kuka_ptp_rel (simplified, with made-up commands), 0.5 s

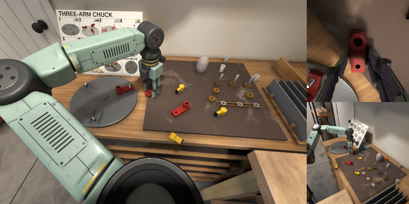R joints -57 107 83 114 72 89 -14, 664 -19 898, 0 0 -100, -69 -72 0, 42. Torso joints 613. Camera 232 -4 1336, 63 -4 -78, -6 -100 0

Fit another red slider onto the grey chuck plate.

PTP_REL {A1 0.04, A2 -0.05, A3 0.15, A4 0.01, A5 0.08, A6 -0.06, A7 0.01}
GRIP(18.3)
